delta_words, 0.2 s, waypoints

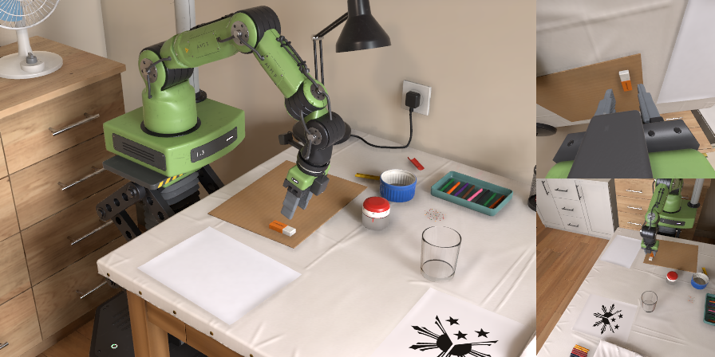R 51 878 1422, -26 94 20, -62 0 -79, 42. Camera 1708, 0 49 87, 100 1 0

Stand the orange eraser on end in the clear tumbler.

R right 5 up 4 near 3 tipaway 5 tipleft 7
